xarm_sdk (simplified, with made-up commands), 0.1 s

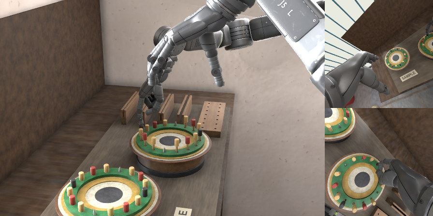R 528 -61 153, -36 -6 -93, 92 11 -37, 0, tips 33 78 94, 29 111 121, 5 40 64, -10 37 59, -22 37 55. L 413 318 395, 0 0 -100, -100 5 0, 96, tips 15 12 123, 21 -106 124, 4 -106 125, -13 -107 122, -28 -104 102. Base. Camera 347 998 620, 15 -91 -39, -99 -16 0
right.set_servo_cartesian([527.5, -61.0, 152.8, -158.3, 1.0, 97.5])
right.set_gripper_position(0)
right.move_thumb(33.1, 78.1, 94.2)
right.move_index(28.9, 111.3, 120.6)
right.move_middle(5.4, 39.9, 64.2)
right.move_ring(-9.8, 37.3, 59.2)
right.move_little(-22.1, 37.4, 54.7)
left.set_servo_cartesian([413.1, 318.5, 394.7, -180.0, -0.2, -92.9])
left.set_gripper_position(850)
left.move_thumb(15.1, 12.0, 123.1)
left.move_index(21.1, -105.7, 124.2)
left.move_middle(4.0, -106.2, 125.3)
left.move_ring(-12.5, -106.9, 121.5)
left.move_little(-28.1, -104.4, 102.2)
base.move(0.0, 0.0, 0.0)

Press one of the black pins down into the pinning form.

right.set_servo_cartesian([520.2, -63.3, 133.5, -157.4, 1.2, 97.5])
right.move_index(29.0, 109.4, 121.6)
right.move_middle(5.4, 39.9, 64.1)
right.move_ring(-9.8, 37.3, 59.1)
right.move_little(-21.7, 37.1, 55.1)
left.set_servo_cartesian([413.3, 319.0, 394.3, -180.0, -0.2, -92.9])
